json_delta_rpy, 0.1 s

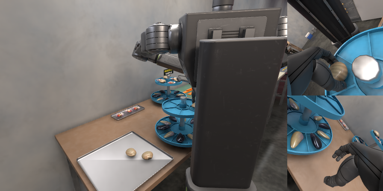R 352 -119 132, 0 0 -100, 43 90 0, 49, tips 13 9 104, 20 70 105, 5 70 105, -8 34 55, -18 33 50. L 219 12 204, 0 0 -100, 94 33 0, 47, tips 13 -7 105, 20 -65 105, 5 -69 105, -9 -35 47, -18 -35 42. Base. Camera -565 217 566, 93 9 -35, 8 -100 -5

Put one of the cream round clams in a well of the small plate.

{"left": {"position": {"x": -0.4, "y": -0.6, "z": 1.3}, "grip": 0.66, "thumb": {"thumb_x": 0.0, "thumb_y": 1.2, "thumb_z": 0.0}, "index": {"index_x": 0.0, "index_y": -1.4, "index_z": 0.0}}}
